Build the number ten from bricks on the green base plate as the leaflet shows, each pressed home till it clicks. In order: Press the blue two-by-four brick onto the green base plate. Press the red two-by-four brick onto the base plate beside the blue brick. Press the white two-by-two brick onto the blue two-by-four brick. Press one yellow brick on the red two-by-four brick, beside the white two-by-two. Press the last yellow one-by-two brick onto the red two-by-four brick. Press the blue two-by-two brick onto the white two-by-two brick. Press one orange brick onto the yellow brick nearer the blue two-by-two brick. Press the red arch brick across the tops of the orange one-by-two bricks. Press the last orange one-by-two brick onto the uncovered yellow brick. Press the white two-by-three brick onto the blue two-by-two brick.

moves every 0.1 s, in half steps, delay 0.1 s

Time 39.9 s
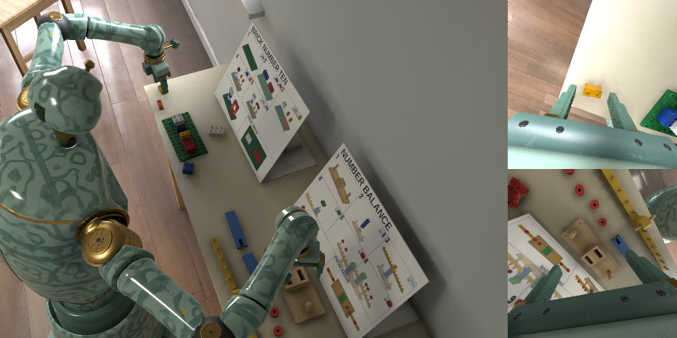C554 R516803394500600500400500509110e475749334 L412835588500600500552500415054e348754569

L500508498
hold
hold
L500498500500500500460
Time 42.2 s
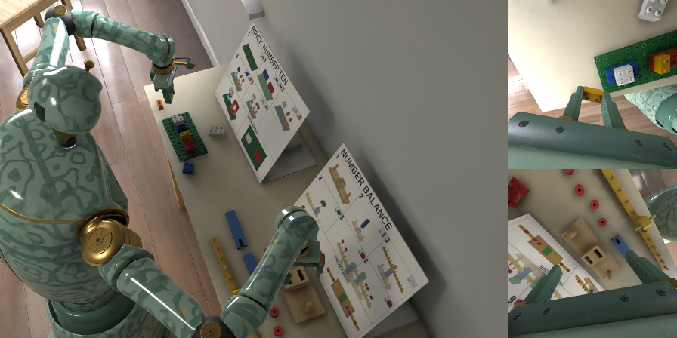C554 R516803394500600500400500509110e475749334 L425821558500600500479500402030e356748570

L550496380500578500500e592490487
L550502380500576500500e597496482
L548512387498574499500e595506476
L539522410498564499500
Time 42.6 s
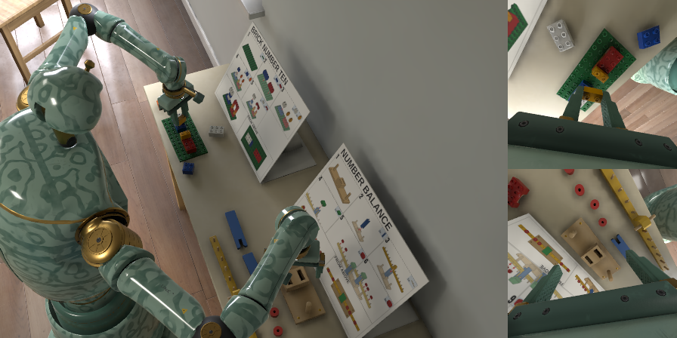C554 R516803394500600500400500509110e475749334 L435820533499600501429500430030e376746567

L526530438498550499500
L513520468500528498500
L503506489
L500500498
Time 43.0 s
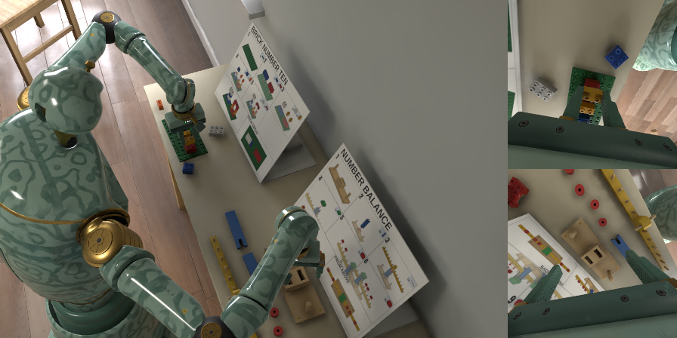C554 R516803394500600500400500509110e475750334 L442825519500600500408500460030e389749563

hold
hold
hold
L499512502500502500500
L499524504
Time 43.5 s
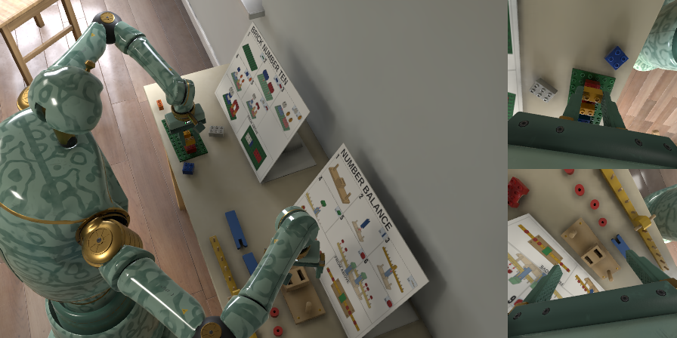C554 R516803394500600500400500509110e475750334 L442826519500600500408500461030e389749563

L499522502
L498514500
L498510500
L498508500
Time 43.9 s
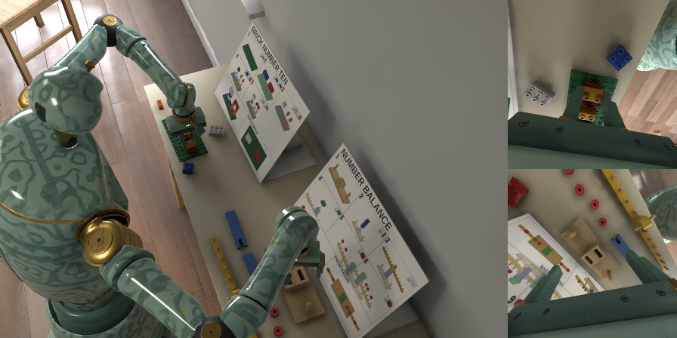C554 R516803394500600500400500509110e475750334 L442830519500600500408500461030e389752563

hold
hold
L500506498
L500510498500498500500
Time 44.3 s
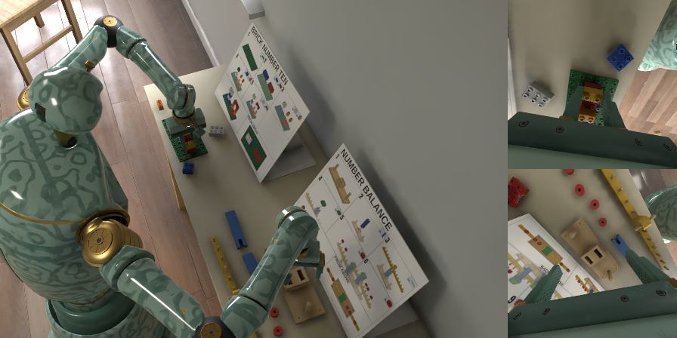C554 R516803394500600500400500509110e475750334 L441831519500600500408500461030e389753563

L500510498
L500508498
hold
L500510498
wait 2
L500504498
L500500498498502500517
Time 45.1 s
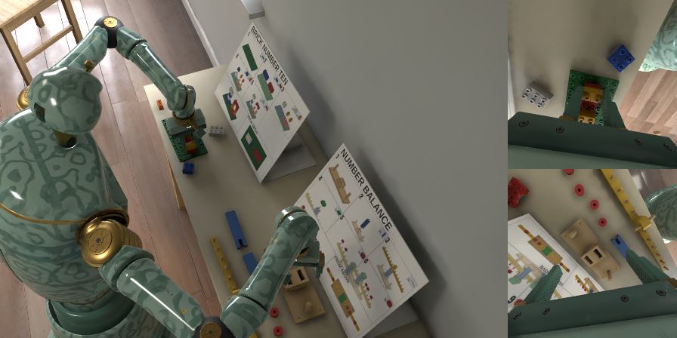C554 R516803394500600500400500509110e475750334 L441832519500600501408500461030e389754563

hold
L500500500500500500500
L498498500
L498494500500500500507
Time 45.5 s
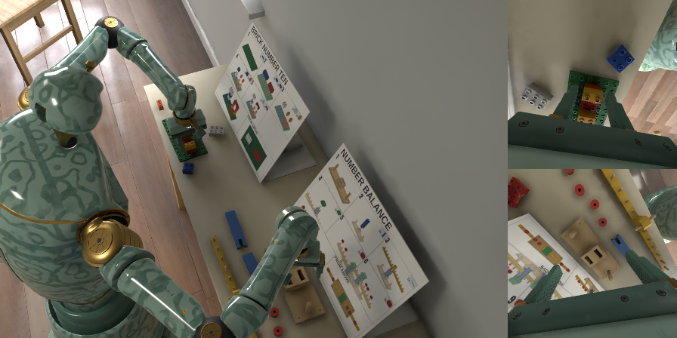C554 R516803394500600500400500509110e475750334 L442832519500600500408500461047e389754563

L500472498500504500500
L500450494500510500500
L497456480500520500500
L497474464500528500500
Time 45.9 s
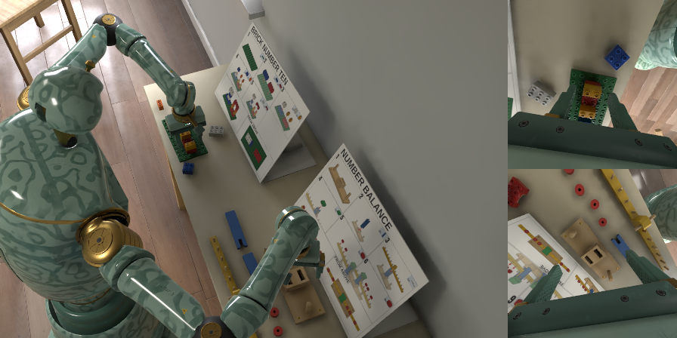C554 R516803394500600500400500509110e475750334 L442826519500600500407500464054e389750563

L496496451500532500500
L497512445500534500500
L495522446500534500500
L496526450500532500500
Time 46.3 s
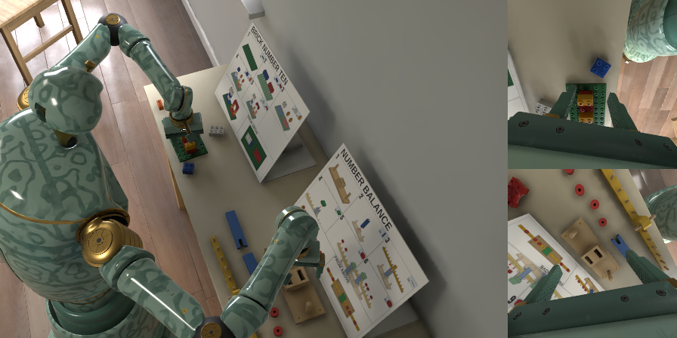C554 R516803394500600500400500509110e475750334 L441824511500600500401500484054e394750560

L497532462500532500500
L495538472500530500500
L497526486500516500500
hold
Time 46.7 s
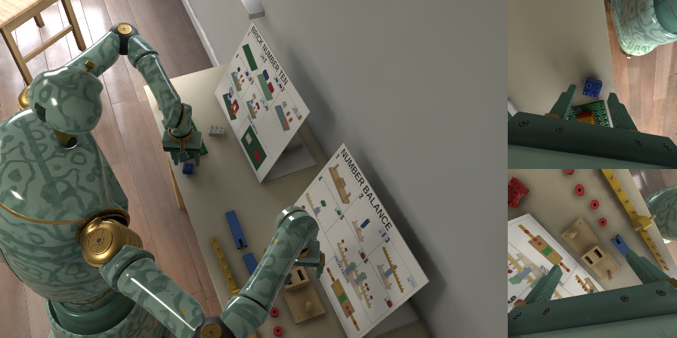C554 R516803394500600500400500509110e475750334 L440832501500600500401500511054e400756556

hold
hold
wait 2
L499498502
hold
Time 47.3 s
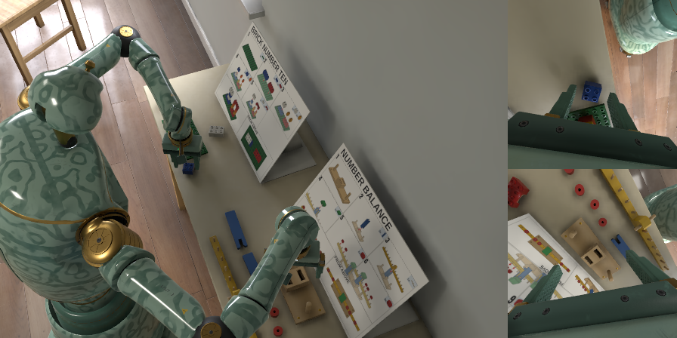C554 R516803394500600500400500509110e475750334 L440833500500600500401500513054e401757556

hold
L500500500
hold
L500502500
L501514504500502498500
L500526506
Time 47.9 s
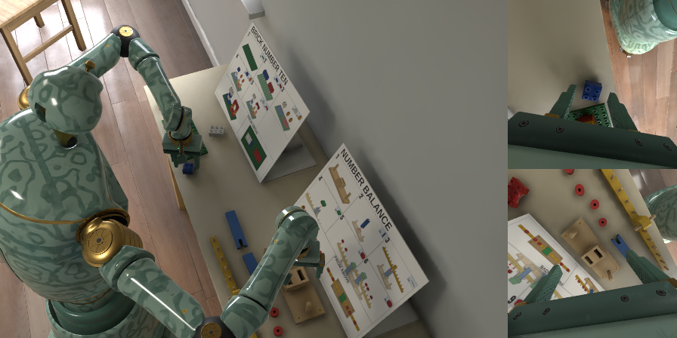C554 R516803394500600500400500509110e475750334 L440833500500600500401500513054e401757556

L500526506498502500500
L499518502
L500508498
hold
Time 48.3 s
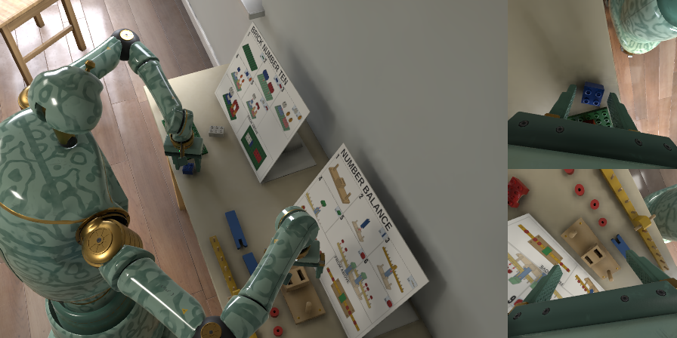C554 R516803394500600500400500509110e475750334 L440838502500600499401500514054e400761557

hold
L498500500502500500460
L498500500502500500460
L500498500500500498460
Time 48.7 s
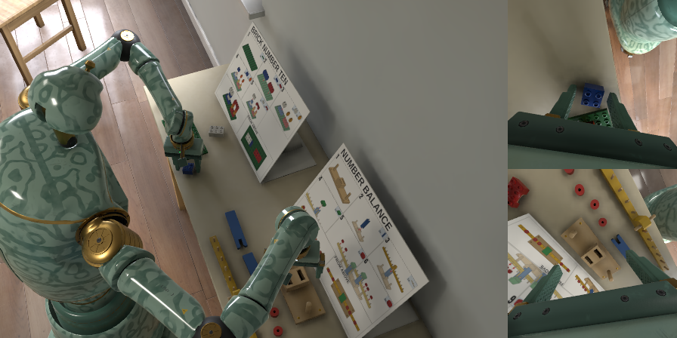C554 R516803394500600500400500509110e475750334 L440838501500600500401500514040e400761557

L500498500
L498500500500500500500
hold
hold
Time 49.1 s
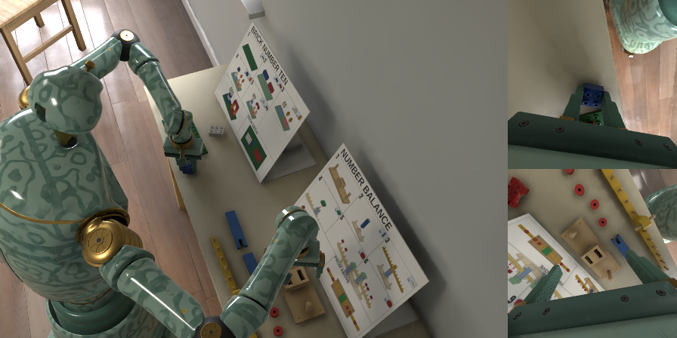C554 R516803394500600500400500509110e475750334 L440839502500600500401500514030e400761557

L499468502500496500500
L498440509500492500500
L492434535500484500500
L485440565500476502500
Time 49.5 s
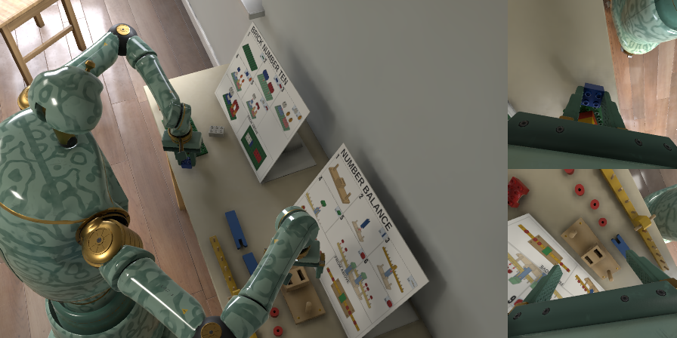C554 R516803394500600500400500509110e475750334 L440830503501600500400501510030e399756558

L480450583500472502500
L477462590500470502500
L477472597500470500500
L477478598500470500500
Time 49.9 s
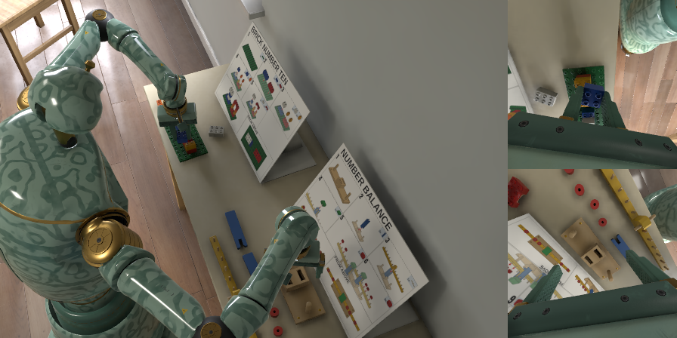C554 R516803394500600500400500509110e475750334 L436821521500600500401500489030e383749565

L477484598500470502500
L478490594502472501500
L482508577502476501500
L486522553502480501500
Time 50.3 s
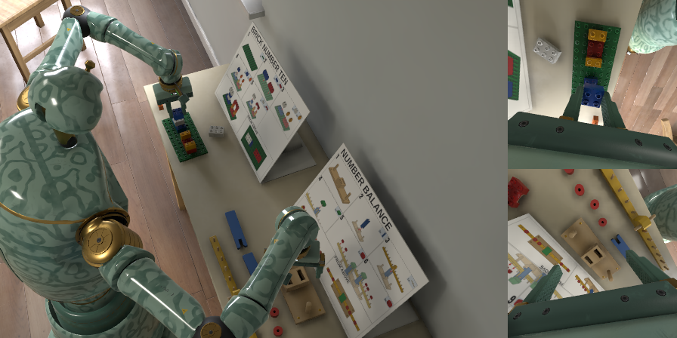C554 R516803394500600500400500509110e475750334 L431818542500600500405500468030e367749569

L492518527
hold
hold
hold
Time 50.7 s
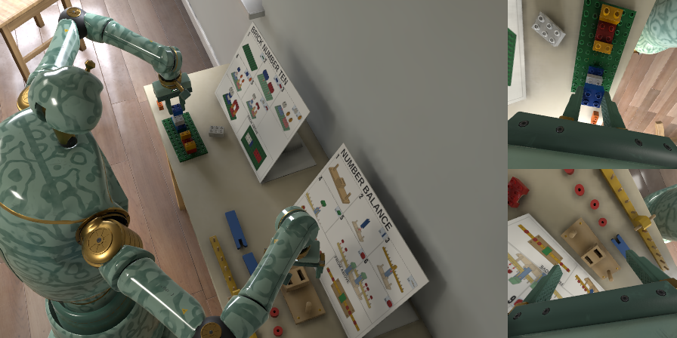C554 R516803394500600500400500509110e475750334 L430821547500600500408500461030e364750569

hold
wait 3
L499512496
L499524494
L499522496
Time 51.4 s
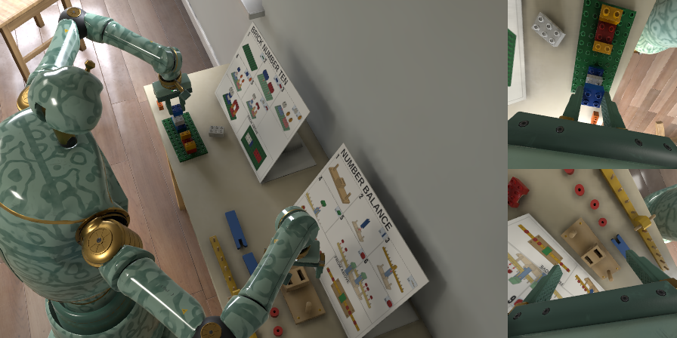C554 R516803394500600500400500509110e475750334 L430822547500600500408500462030e364751569

L500514500
L498510500
L498508499
hold
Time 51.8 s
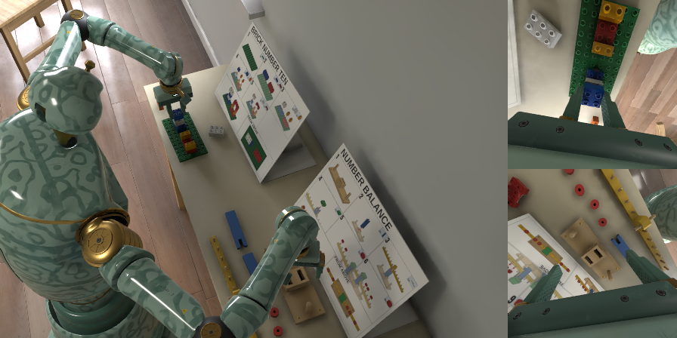C554 R516803394500600500400500509110e475750334 L430826546499600500408500462030e365753569

L500500500
L500500500
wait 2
L500506498
L500510498
L500514498
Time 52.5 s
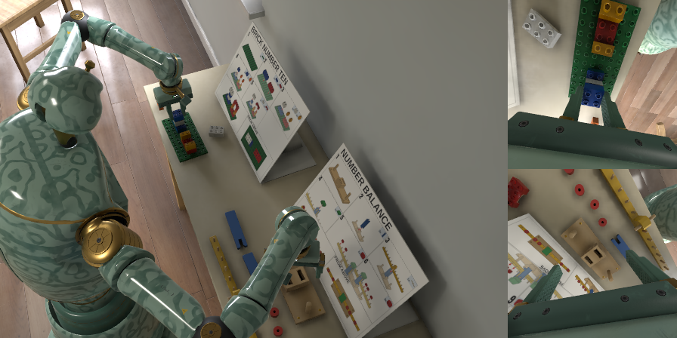C554 R516803394500600500400500509110e475750334 L430827546500600501408500461030e365753569

L500516498
L500514498
L500512498
hold
hold
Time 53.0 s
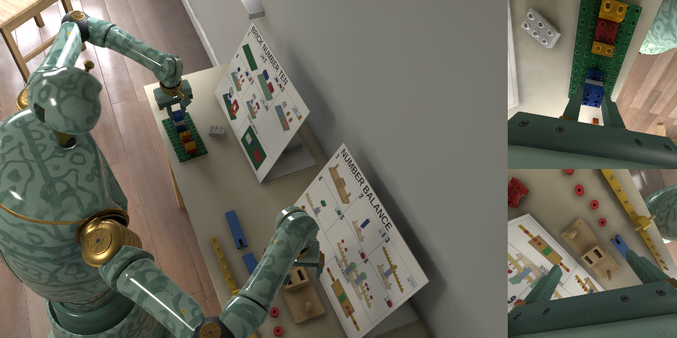C554 R516803394500600500400500509110e475750334 L430827546500600501408500461030e365753569

L500506498
L500502498498500499517
hold
L498498500500500500500
hold
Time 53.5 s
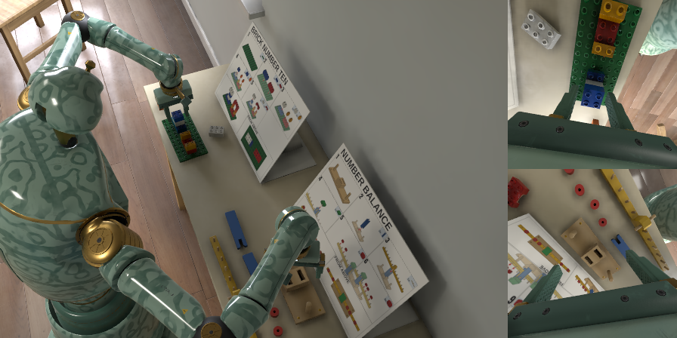C554 R516803394500600500400500509110e475750334 L430828546500600500408500461047e365754570

L500494500500498500507
L498472500500488500500
L495448505500476500500e489468499
L483456521500454500500
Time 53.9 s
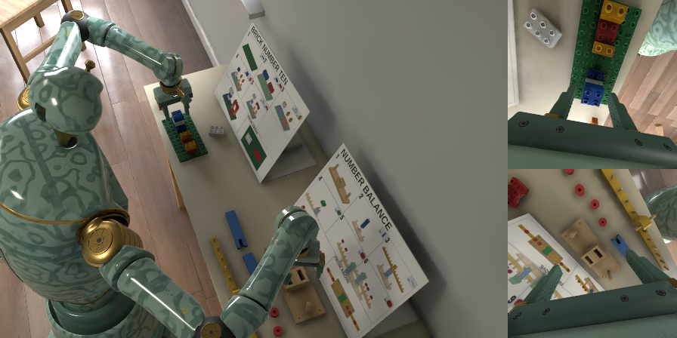C554 R516803394500600500400500509110e475750334 L430826546500600500408500460054e364752569

L470480538500434500500
L463502549500426500500
L461514549500426500500
L460520547500426500500
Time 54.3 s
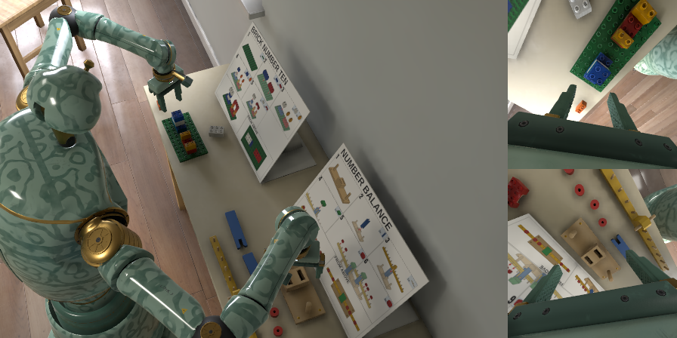C554 R516803394500600500400500509110e475749334 L424820553500600500436500423054e356749570

L462524547500426500500
L462528547500424500500
L464532544502426500500
L471538534502428500500
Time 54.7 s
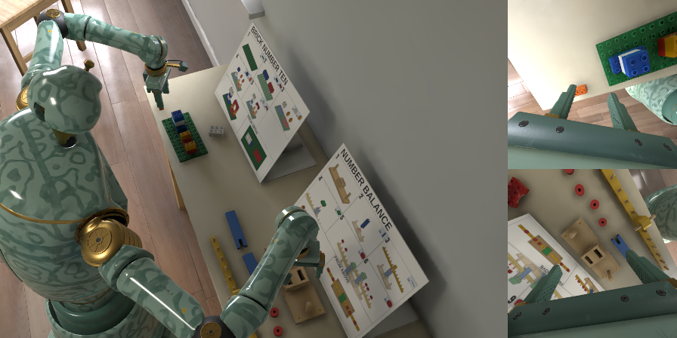C554 R516803394500600500400500509110e475749334 L416825564500600500489500401054e347752569

L481540523500436500500
L491526513500462500500
L495508503
hold
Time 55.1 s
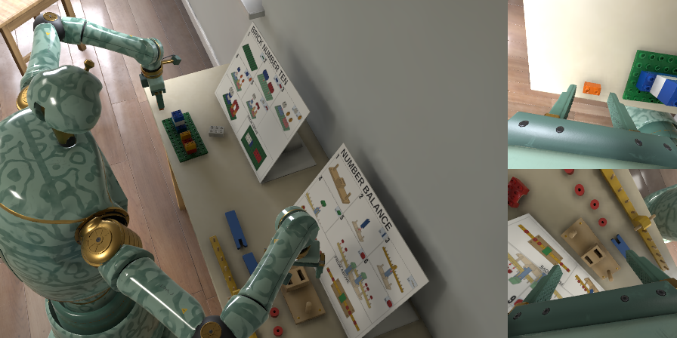C554 R516803394500600500400500509110e475749334 L412833569500600500533500405054e344754569

hold
L502514500501498498500e504496501
L502528500501496498500
L500528500500496500500
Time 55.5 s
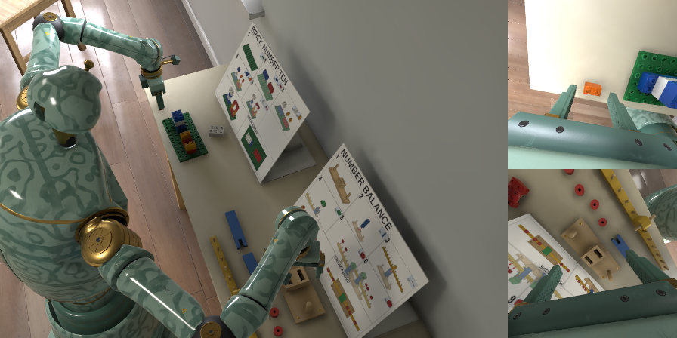C554 R516803394500600500400500509110e475749334 L412834569500600500534500406054e344754569

L500518500
L500508500
hold
hold
